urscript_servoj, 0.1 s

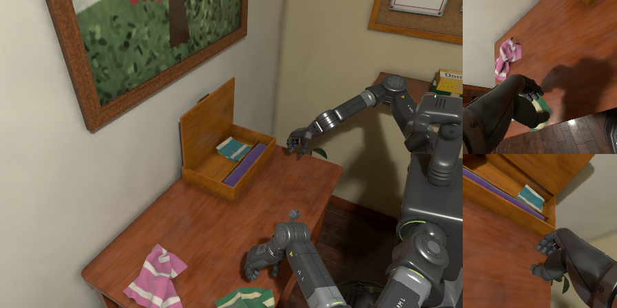R joints 130 53 -123 116 65 -67 83, 531 -253 86, 0 0 -100, 97 -26 0, 33, tips 15 23 124, 21 71 125, 4 71 125, -12 71 121, -28 73 109. L joints 117 80 -102 126 76 -78 54, 418 333 74, -22 -2 -98, -97 -11 22, 37, tips 15 -20 124, 22 -73 126, 4 -70 125, -12 -73 122, -28 -75 110. Torso joints 182. Camera 237 894 982, 37 -69 -62, -88 -47 0
servoj([2.2655, 0.9241, -2.1398, 2.0188, 1.1394, -1.1719, 1.4551]) # right
rq_move(167) # right
set_thumb([0.015, 0.023, 0.124]) # right
set_index([0.021, 0.071, 0.125]) # right
set_middle([0.004, 0.071, 0.125]) # right
set_ring([-0.012, 0.071, 0.121]) # right
set_little([-0.028, 0.073, 0.109]) # right
servoj([2.0449, 1.3949, -1.7839, 2.1969, 1.3242, -1.3608, 0.9423]) # left
rq_move(158) # left
set_thumb([0.015, -0.020, 0.124]) # left
set_index([0.022, -0.073, 0.126]) # left
set_middle([0.004, -0.070, 0.125]) # left
set_ring([-0.012, -0.073, 0.122]) # left
set_little([-0.028, -0.075, 0.110]) # left
set_torso([0.182])

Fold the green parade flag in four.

servoj([2.2650, 0.9235, -2.1398, 2.0176, 1.1397, -1.1716, 1.4547]) # right
set_little([-0.027, 0.073, 0.109]) # right
servoj([2.0509, 1.3959, -1.7668, 2.0892, 1.4421, -1.3763, 0.7069]) # left
rq_move(144) # left
set_thumb([0.015, -0.018, 0.125]) # left
set_index([0.021, -0.074, 0.125]) # left
set_middle([0.004, -0.076, 0.125]) # left
set_ring([-0.012, -0.075, 0.122]) # left
set_little([-0.027, -0.078, 0.109]) # left
